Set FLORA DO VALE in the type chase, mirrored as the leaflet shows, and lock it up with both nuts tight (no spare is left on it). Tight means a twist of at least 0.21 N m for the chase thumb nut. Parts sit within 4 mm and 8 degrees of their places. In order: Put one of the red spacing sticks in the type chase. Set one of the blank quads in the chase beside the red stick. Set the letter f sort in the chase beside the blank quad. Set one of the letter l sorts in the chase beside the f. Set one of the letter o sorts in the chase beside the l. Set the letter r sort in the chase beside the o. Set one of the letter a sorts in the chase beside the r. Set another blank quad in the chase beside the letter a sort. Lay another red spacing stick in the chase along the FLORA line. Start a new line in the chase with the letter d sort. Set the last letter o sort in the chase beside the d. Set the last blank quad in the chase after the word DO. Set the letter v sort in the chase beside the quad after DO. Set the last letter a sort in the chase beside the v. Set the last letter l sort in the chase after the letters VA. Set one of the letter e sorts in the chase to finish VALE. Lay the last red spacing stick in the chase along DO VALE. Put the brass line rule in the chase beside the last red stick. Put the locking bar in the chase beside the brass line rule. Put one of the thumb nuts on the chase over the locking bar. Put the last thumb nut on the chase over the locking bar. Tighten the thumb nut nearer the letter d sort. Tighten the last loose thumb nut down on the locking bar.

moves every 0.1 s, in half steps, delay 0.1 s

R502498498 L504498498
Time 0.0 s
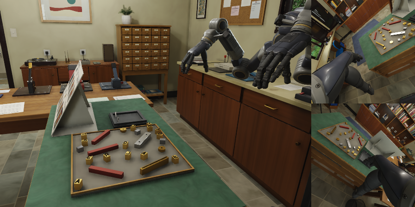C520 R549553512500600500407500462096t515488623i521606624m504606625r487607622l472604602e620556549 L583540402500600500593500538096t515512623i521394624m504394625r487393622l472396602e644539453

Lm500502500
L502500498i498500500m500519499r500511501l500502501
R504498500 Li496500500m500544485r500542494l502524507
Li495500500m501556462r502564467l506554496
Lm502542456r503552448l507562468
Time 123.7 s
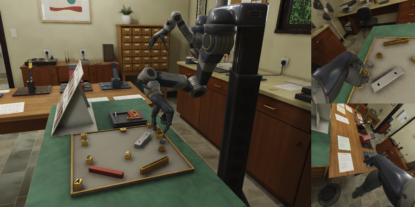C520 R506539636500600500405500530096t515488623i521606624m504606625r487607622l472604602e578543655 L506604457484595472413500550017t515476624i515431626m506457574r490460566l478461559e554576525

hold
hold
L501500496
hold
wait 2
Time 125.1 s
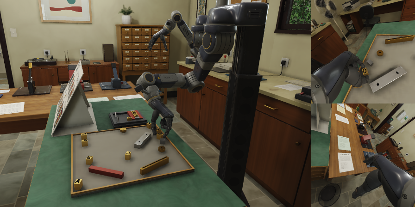C520 R506539636500600500405500530096t515488623i521606624m504606625r487607622l472604602e578543655 L506609457485595471411500546017t515476624i515431626m506457574r490460566l478461559e551571530

hold
hold
Lt500496500i500505500
Lt500495500i500506500
Li500506500
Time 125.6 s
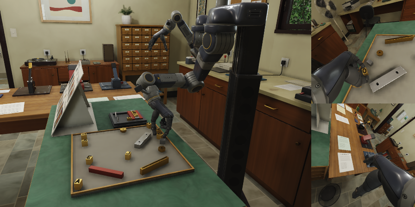C520 R506539636500600500405500530096t515488623i521606624m504606625r487607622l472604602e579543655 L506609456485595471411500546014t515474624i515433626m506457574r490460566l478461559e551571530

Lt500496500i500506500
Lt500496500i500501499
Lt501500500i500503499
Lt500495499i501508498m500500499
Lt501490497i502513497m500500497r500500497l501500498
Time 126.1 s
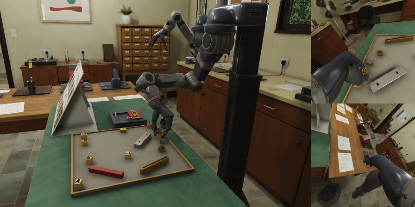C520 R506539636500600500405500530096t515488623i521606624m504606625r487607622l472604602e579543655 L506609456485595471411500546009t515471625i515436625m506456575r490460566l478461559e551571530

L502498498t501486495i502515495
L502490498m500500497r500500497l501500497
L502480498t501485496i502515495m500500497r500500497
L502460498i502514496m500500497l501500498
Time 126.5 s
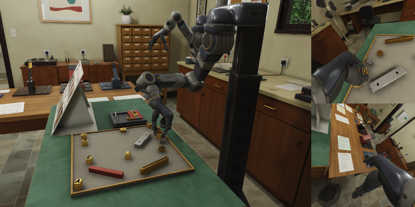C520 R506539636500600500405500530096t515488623i521606624m504606625r487607622l472604602e579543655 L506608457485595471411500546008t515471624i515439625m506456572r490460563l479460557e551571531

L500444502500504502500m500500497r500500497l500500498e485474523
L492452510500522502500e503468533
L480470524502542502500m500500497r500499497l500500498e536486522
L469488538503564505500e572506506
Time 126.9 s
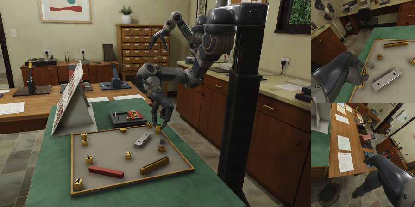C520 R506539636500600500405500530096t515488623i521606624m504606625r487607622l472604602e578543655 L505599458483595472415499552008t515470624i515439626m506456568r490460560l479460555e550566535

L458496548505584505500m500500497r500499498l500499498
L453500553507592504500
L451500555507594504500m500500497r500499498l500499498
L449500554508594502500
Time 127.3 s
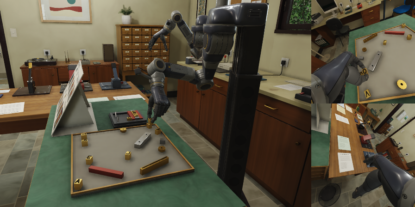C520 R506539636500600500405500530096t515488623i521606624m504606625r487607622l472604602e578543655 L495597469469595491458495591008t515470624i515439626m506456565r490459558l478460552e567569534

L447498554508594500500
L445498553508594500500m500499499r499498499l500499499
L443498555509596498500e475538455
L442498557507596497500e450544441
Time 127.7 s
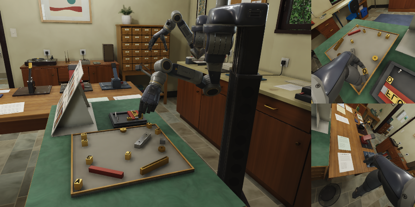C520 R506539636500600500405500530096t515488623i521606624m504606625r487607622l472604602e578543655 L483597483473594519529489595008t515470624i515439626m506456563r490458556l478459551e573575526

L442504557507594495500e434536448
L447516552505586495500e429520468
L455524545505574495500e436506484
L471516530505550497500e454498494
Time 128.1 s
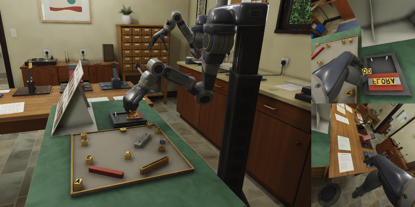C520 R506539636500600500405500530096t515488623i521606624m504606625r487607622l472604602e578543655 L471598496496594535583483554008t515470624i515439626m506455562r490457556l478458551e560582517

L487504513502526498500e473496500
hold
hold
hold
